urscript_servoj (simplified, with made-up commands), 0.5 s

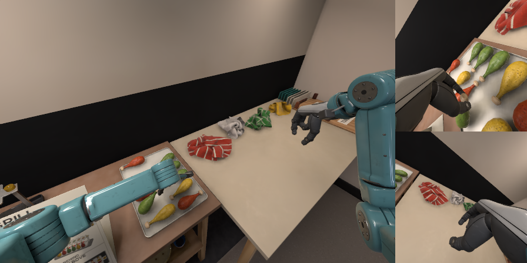R joints 44 34 4 111 37 -113 9, 491 -373 333, 0 0 -100, 100 0 0, 21, tips 15 22 124, 15 72 125, 6 43 74. L joints 56 15 -74 86 17 -100 90, 509 112 89, -6 10 -99, -86 -52 0, 8, tips 16 -30 124, 15 -62 126, 7 -44 67. Torso joints 391. Base. Head -6 36. Camera 129 -9 643, 80 -8 -59, -10 -99 0
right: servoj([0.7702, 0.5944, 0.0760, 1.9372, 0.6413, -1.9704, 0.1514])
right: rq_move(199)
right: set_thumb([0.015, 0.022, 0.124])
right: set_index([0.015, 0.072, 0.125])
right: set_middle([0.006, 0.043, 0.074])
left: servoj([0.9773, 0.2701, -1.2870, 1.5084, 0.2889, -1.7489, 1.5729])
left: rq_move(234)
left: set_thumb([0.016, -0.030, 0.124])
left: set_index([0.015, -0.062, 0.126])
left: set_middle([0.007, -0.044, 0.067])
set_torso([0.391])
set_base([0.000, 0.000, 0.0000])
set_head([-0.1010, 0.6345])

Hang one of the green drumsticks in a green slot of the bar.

right: servoj([0.7745, 0.5952, 0.0745, 1.9359, 0.6414, -1.9729, 0.1516])
right: rq_move(200)
right: set_middle([0.006, 0.043, 0.075])
left: servoj([0.9753, 0.5576, -1.0821, 1.9110, 0.4151, -1.6386, 1.5866])
left: rq_move(255)
left: set_thumb([0.016, -0.039, 0.122])
left: set_index([0.017, -0.054, 0.124])
left: set_middle([0.007, -0.044, 0.063])
set_torso([0.390])
set_base([0.000, 0.000, 0.0001])
